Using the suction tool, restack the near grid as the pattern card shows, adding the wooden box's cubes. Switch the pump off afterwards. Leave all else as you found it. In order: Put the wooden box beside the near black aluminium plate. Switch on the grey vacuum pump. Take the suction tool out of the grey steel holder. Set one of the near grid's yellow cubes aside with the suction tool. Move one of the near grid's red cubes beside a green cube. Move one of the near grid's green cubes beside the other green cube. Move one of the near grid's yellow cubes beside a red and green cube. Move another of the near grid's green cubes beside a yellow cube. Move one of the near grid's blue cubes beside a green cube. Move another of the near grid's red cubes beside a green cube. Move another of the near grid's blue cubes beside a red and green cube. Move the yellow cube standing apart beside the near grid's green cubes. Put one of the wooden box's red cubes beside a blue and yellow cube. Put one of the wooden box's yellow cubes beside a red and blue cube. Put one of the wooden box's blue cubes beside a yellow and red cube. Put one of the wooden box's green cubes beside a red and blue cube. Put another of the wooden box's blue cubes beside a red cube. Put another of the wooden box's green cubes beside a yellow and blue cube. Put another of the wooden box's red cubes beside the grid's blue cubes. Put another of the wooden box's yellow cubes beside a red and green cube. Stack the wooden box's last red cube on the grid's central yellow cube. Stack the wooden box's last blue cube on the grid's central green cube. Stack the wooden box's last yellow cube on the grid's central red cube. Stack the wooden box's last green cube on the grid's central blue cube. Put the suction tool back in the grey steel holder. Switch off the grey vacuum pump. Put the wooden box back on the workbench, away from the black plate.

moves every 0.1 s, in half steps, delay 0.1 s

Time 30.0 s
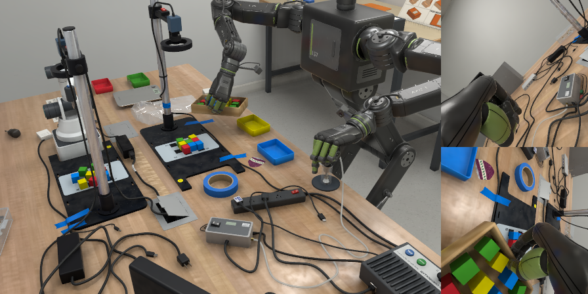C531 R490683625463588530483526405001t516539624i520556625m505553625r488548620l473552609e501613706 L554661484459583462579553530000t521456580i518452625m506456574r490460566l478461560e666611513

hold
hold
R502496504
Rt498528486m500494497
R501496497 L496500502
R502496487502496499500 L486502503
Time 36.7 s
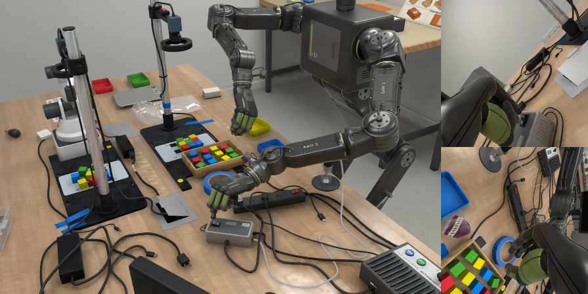C531 R506675569452588498551526418017t515531624i521563625m504563625r487564621l473565609e499610660 L487696487459583462579553530000t521456580i518452625m506456574r490460566l478461560e601649509

L498498496
L499502498
L499506503
L499506503498500501500
L501504502
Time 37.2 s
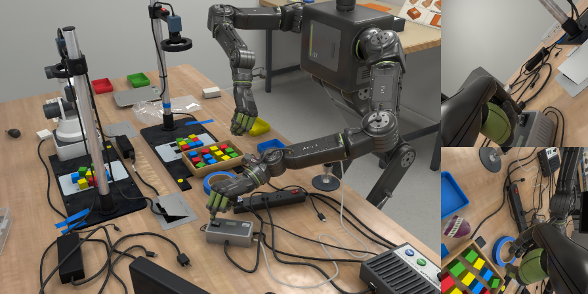C531 R506675569452588498551526418017t515531624i521563625m504563625r487564621l473565609e499610660 L487698486459583462580553529000t521456580i518452625m506456574r490460566l478461560e600650510

L500504504
L498506505
L497506504
L499506503
L499506503
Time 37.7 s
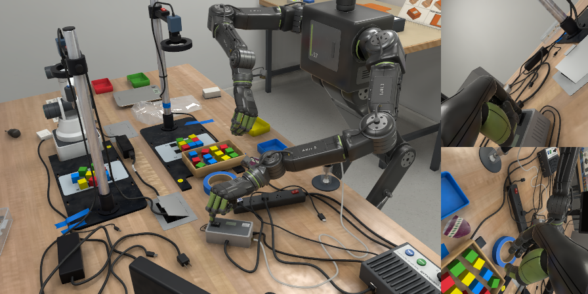C531 R506675569452588498551526418017t515531624i521563625m504563625r487564621l473565609e499610660 L486699486459583462579553529000t521456580i518452625m506456574r490460566l478461560e600651510

L499506503
L501506502i499500500
L501508502
L501504502
L501498502500500500500
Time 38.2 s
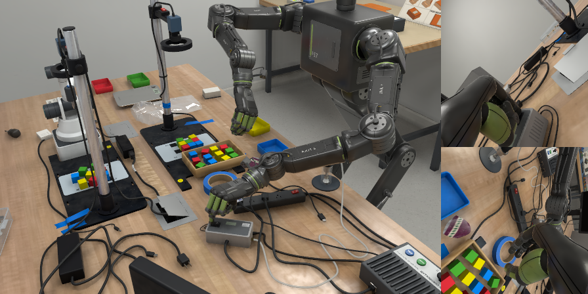C531 R506675569452588498551526418017t515531624i521563625m504563625r487564621l473565609e499610660 L486700487458582462579554529000t521456580i517451625m506456574r490460566l478461560e599652511

Li500501500
hold
Li500501500
hold
hold
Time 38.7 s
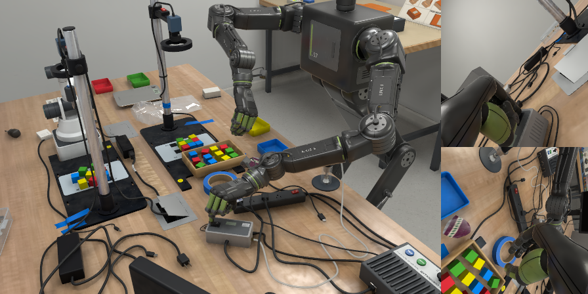C531 R506675569452588498551526418017t515531624i521563625m504563625r487564621l473565609e499610660 L486700487458582462579554529000t521456580i517452625m506456574r490460566l478461560e599652511

L501498502
L501482502
L503468501
L501474502
L501488502
hold
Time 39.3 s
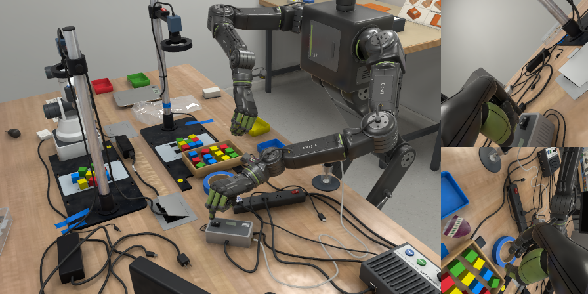C531 R506675569452588498551526418017t515531624i521563625m504563625r487564621l473565609e499610660 L486696486458582462579554529000t521456580i517453624m506456574r490460566l478461560e600649510

hold
hold
R505500502498502496500
R516508496495506491500e500508496
R528516489490510482500e501510493
R542524481486514471500e501514493
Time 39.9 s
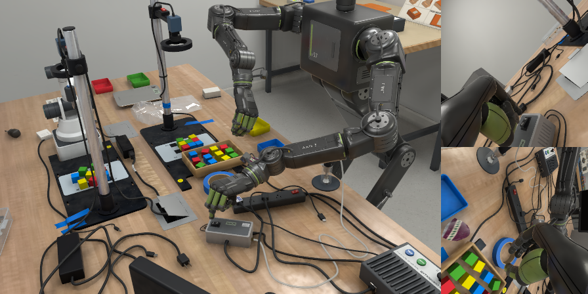C531 R508676569455589497550523416017t515531624i521563625m504563625r487564621l473565609e499610660 L486696486458582462579554529000t521456580i517453624m506456574r490460566l478461560e600649510

R556530477484520458500e501522493 L502498504
R568530474481526449500e500532491
R579528473481530440500e501534490
R585524472481532431500e502532487 L499496503500500500500
R588520473483534423500e503542489
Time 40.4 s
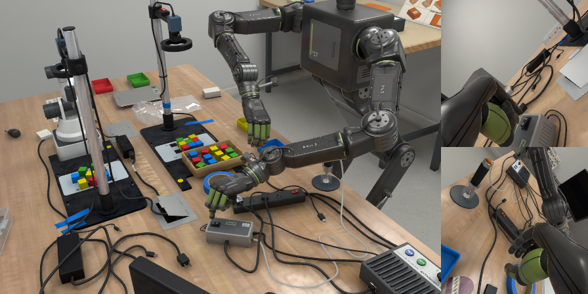C531 R528685560499599486530487406017t515531624i521563625m504563625r487564621l473565609e499618657 L486696486458582462579554529000t521456580i517454624m506456574r490460566l478461560e600649510

R587506475486536416500e504544491
R583498480489534413500e505544488
R573488483491532412500e509540491
R562482489493530413500e507540492
R553476496494526414500e508538493
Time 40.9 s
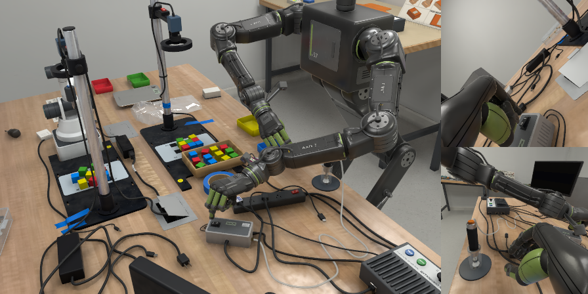C531 R550685553558574468485471406017t515531624i521563625m504563625r487564621l473565609e500627655 L486696486458583462579553529000t521456580i517454624m506456574r490460566l478461560e600649510

R539474501495520421500e508532493
R527478504497516428500e508530493
R517480507498514437500e508526493
R510482506497510449500e508522493
R506486506498506462500e506516494
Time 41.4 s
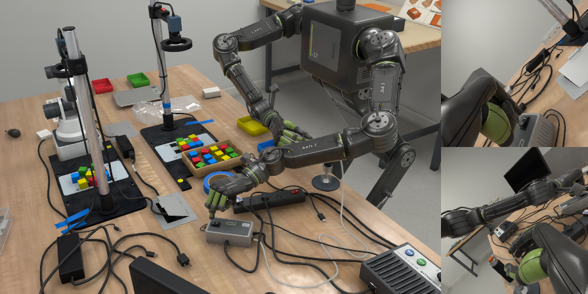C531 R560677552586514451451493413017t515531624i521563625m504563625r487564621l473565609e502637653 L486696486458583462579553529000t521456580i517454624m506456574r490460566l478461560e600649510

R503490505498504476500e503506496
R503494505499502489500
hold
hold
R503502501t500494500i500507500m500506500r500506500l500507500
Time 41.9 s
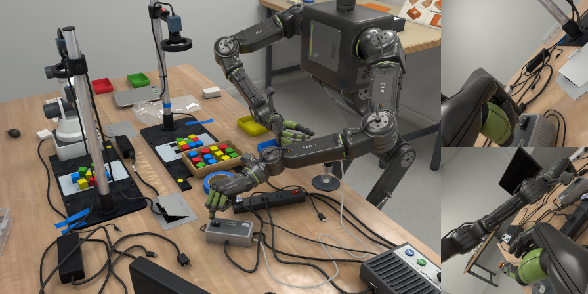C531 R561675552586500448448500414017t515531624i521563625m504563625r487564621l473565609e503638653 L486696486458583462579553529000t521456580i517454624m506456574r490460566l478461560e600649510

R506506499t500488500i500513500m500512500r500510500l500511500e505520502
R512510493r500511500l500511500e509528500
R518514490e511530496
R525518487e517540493
R528522485e522546490
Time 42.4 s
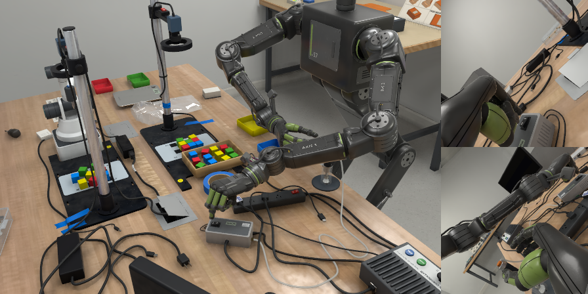C531 R564678550586500449449500414041t515519624i521575625m504575625r487576621l473578609e506646653 L486696486458583462579553529000t521456580i517454624m506456574r490460566l478461560e600649510

R529518482e522538486
R531516481
R531510485
R526504488
R517500493
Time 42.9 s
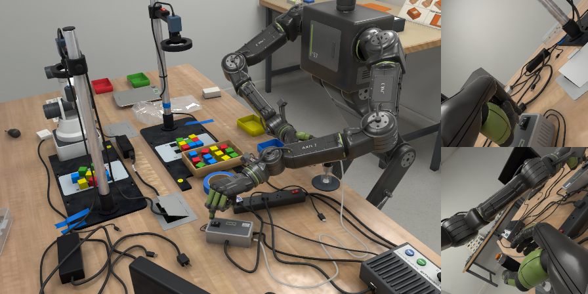C531 R572683545586500449449500414042t515519624i521575625m504575625r487576621l473578609e511654648 L486696486458583462579553529000t521456580i517454624m506456574r490460566l478461560e600649510

R510500497
R506498499
hold
R502498504
hold
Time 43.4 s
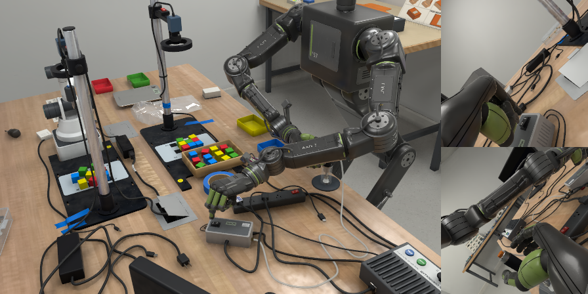C531 R573683543586500449449500414042t515519624i521575625m504575625r487576621l473578609e512655648 L486696486458583462579553529000t521456580i517454624m506456574r490460566l478461560e600649510

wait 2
Rt500505500i500495500m500495500r500495500l500496500
hold
Rt500505500i500495500m500495500r500495500l500496500
Rt500504500i500495500m500495500r500495500l500495500
Rt500503500i500495500m500495500r500495500l500495500
Rt500503500i500495500m500494500r500495500l500495500
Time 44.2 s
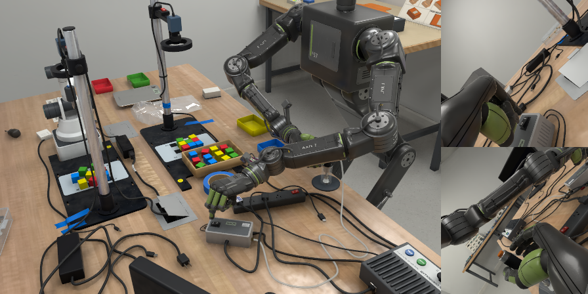C531 R573683543586500449449500414028t515525624i521568625m504568626r487569621l472571609e512655648 L486696486458583462579553529000t521456580i517454624m506456574r490460566l478461560e600649510

Rt500504500i500495500m500494500r500495500l500495500
Rt500504500i500495500m500494500r500495500l500495500
Rt500501500i500495500m500497500r500495500l500494500
Rt500499500i500495500m500500499r500495500l500494500
Rt500506499i500499500m500498499r500494500l500494500
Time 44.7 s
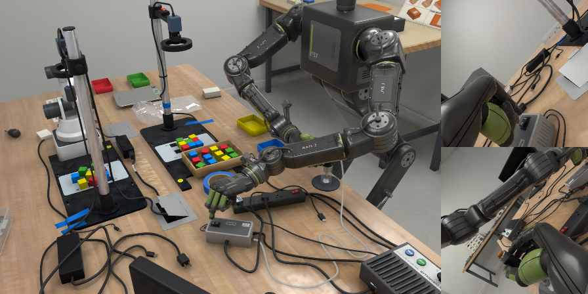C531 R573683543586500448448500414020t515526625i521561626m504562626r487561622l472563609e512655648 L486696486458583462579553529000t521456580i517454624m506456574r490460566l478461560e600649510

Rt501513497i500498499m500496499r500499500
Rt502517496i500496498m500495499r501498499
Rt501515496i500494498r501497499
Ri500492498m501494498l500499500
R502490504r500497499 L501490502
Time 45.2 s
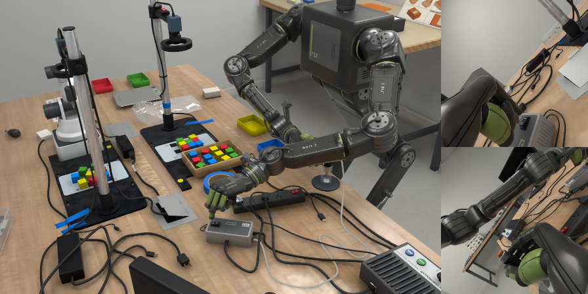C531 R573683543586500448448500414018t515529624i521562626m503561626r487561622l472558609e512655648 L486696486458583462579553529000t521456580i517454624m506456574r490460566l478461560e600649510

R502480504r500496499 L501480502
R501462502 L502464504
R501446502e486474503 L502448504
R498430505e480462502 L501432506500502500500
R497416506e476450502 L500424516500504500500
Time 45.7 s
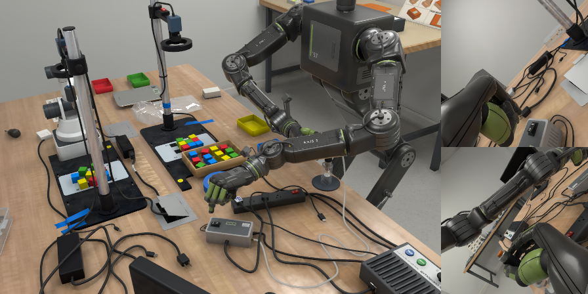C531 R573676543586500448448500414018t515528624i521561626m504561626r487560622l472557609e510652649 L486689486458583462579554529000t521456580i517454624m506456574r490460566l478461560e601646508

R480428518500504500500e474450514 L498424530499506498500
R454456537499512498500e470460541 L496430543499510498500
R431484553499518498500 L497442557500512500500
R423496560500520500500 L495450574500516500500
R422498561498520501500 L493458583500518500500e492480498
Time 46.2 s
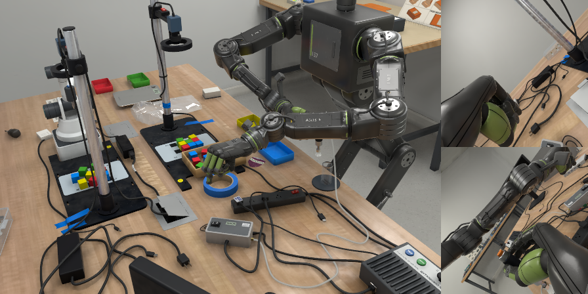C531 R561662552580500440440500420018t516528625i521561626m504561626r487559622l472557609e501640662 L485669498455583466582553522000t521456580i517454624m506456574r490460566l478461560e602636504

R423498560498520501500 L493464588500520500500
R423500560500520500500 L493468592502522499500
R421500559499520498500e497492582 L494468594502522499500
R421498559499520498500e500488580 L493466592500522500500
R421498559500520500500e505488579 L492468593500522500500
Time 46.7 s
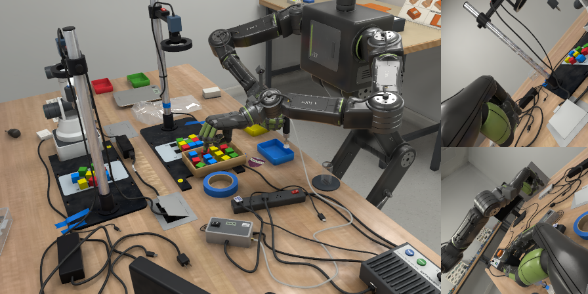C531 R541662566568500426426500432018t516528625i521561626m504560626r487559622l472557609e499638681 L483661520450583474585553507000t521456580i517454624m506456574r490460566l478461560e599632505

R422500561500520500500e510490577 L493468595500522500500
R421500559498520501500e513490570 L494468594500522500500
R422500558500520500500e516490567 L493468592500522500500
R422500558500520500500t499514497r501496498e518490563 L493468592500522500500
R422500558500520500500e519488556 L493468592500522500500
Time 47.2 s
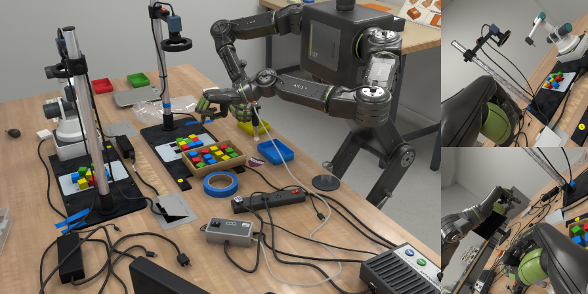C531 R518663582552500415415500448018t516528625i521561626m504560626r487559622l472557609e502635702 L481653546446583485584553489000t521456580i517454624m506456574r490460566l478461560e591629507

R421498556500520500500e519486551 L492466591500522500500
R421500556500520500500t499515496r500498499e521492548 L492470591502522499500
R421500556498522501500e519492540 L492474591502520499500
R424504557500522500500e518492533 L490482590500516500500
R423508556500520500500e516494530 L487490589501514502500
